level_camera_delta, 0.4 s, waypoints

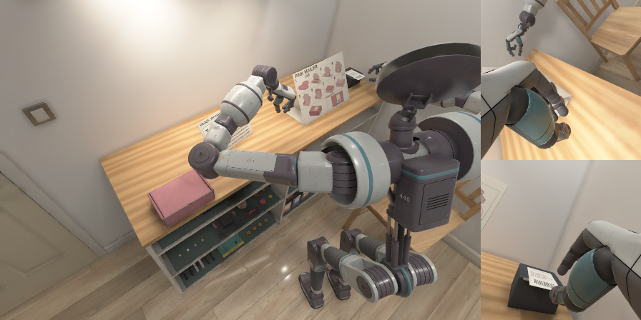R 826 869 1469, -45 68 58, -20 -71 68, 11, tips 22 36 153, 23 80 155, 8 54 93. L 200 793 1032, -5 98 20, -97 0 -26, 12, tips 21 -42 153, 30 -74 155, 6 -74 154. Base. Camera 1839, -1 75 66, 100 1 0

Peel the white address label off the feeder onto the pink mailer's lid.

R487535519531501524501t500500500i500500499m500500500 L500500500500500500501t500501500i500500500m500500500 B500500500
